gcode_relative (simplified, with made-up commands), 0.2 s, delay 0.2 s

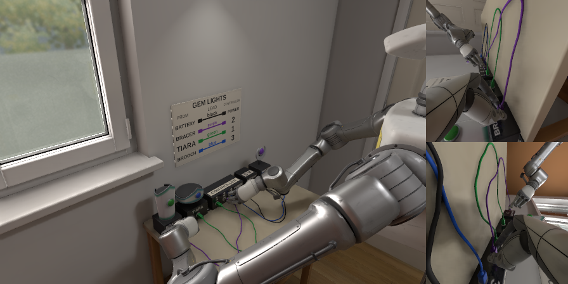R 640 -72 42, 80 -5 -59, 6 100 0, 2, tips 16 37 134, 17 61 136, 7 49 67, -11 47 60. L 677 211 44, 79 -17 -59, 21 98 0, 0, tips 17 -39 135, 17 -62 136, 7 -49 68, -11 -46 60. Base. Camera 68 752 777, 58 -71 -41, -78 -63 -1

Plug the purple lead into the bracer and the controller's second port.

T1 G91 G1 X5.8 Y-0.6 Z-0.8 A0.0 B0.0 C0.0 S0.0
T2 G91 G1 X5.7 Y-0.3 Z-0.9 A0.0 B0.0 C0.0 S0.3
